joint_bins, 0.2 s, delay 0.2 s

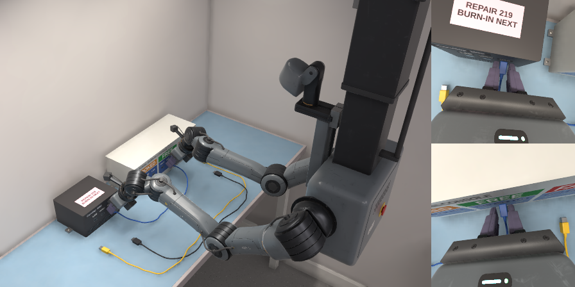R joints 47 -14 -5 60 40 -70 149, 756 -137 61, 55 0 -84, 0 -100 0, 24. L joints 44 -10 1 65 35 -72 148, 757 205 62, 57 0 -82, 0 -100 0, 20. Torso joints 323. Base. Camera -266 1153 1274, 44 -70 -56, -83 -55 3

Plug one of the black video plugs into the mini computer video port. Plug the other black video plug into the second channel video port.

128 129 124 133 133 122 126 62 127 129 124 135 132 123 126 81 128 128 128 128
